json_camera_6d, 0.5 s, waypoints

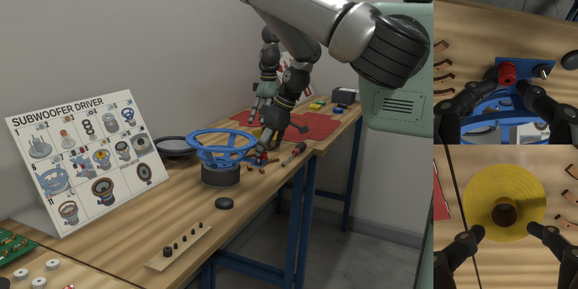R 187 -98 1599, -2 95 31, -47 27 -84, 48, tips 0 -34 145, 23 103 129, 0 32 147, -23 99 132. L 130 19 1246, -38 86 35, -37 21 -90, 21, tips 0 21 145, 23 -102 129, 0 -18 146, -23 -102 129. Base. Camera 1380, 3 -95 -32
{"right": {"position": [0.187, -0.098, 1.599], "rotation": [0.884, 0.164, -0.438, -0.467, 0.269, -0.842], "gripper": 0.048, "thumb": [0.000, -0.034, 0.145], "index": [0.023, 0.103, 0.129], "middle": [0.000, 0.032, 0.147], "ring": [-0.023, 0.099, 0.132]}, "left": {"position": [0.130, 0.019, 1.246], "rotation": [0.848, 0.474, -0.239, -0.371, 0.209, -0.905], "gripper": 0.021, "thumb": [0.000, 0.021, 0.145], "index": [0.023, -0.102, 0.129], "middle": [0.000, -0.018, 0.146], "ring": [-0.023, -0.102, 0.129]}, "base": [0.000, 0.000, 0.000]}

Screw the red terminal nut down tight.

{"right": {"position": [0.188, -0.098, 1.599], "rotation": [0.884, 0.164, -0.438, -0.467, 0.269, -0.842], "gripper": 0.048, "thumb": [0.000, -0.034, 0.145], "index": [0.023, 0.102, 0.129], "middle": [0.000, 0.033, 0.147], "ring": [-0.023, 0.103, 0.128]}, "left": {"position": [0.150, 0.022, 1.242], "rotation": [0.847, 0.474, -0.239, -0.372, 0.210, -0.904], "gripper": 0.020, "thumb": [0.000, 0.020, 0.145], "index": [0.023, -0.102, 0.130], "middle": [0.000, -0.018, 0.146], "ring": [-0.023, -0.102, 0.129]}, "base": [0.000, 0.000, 0.000]}
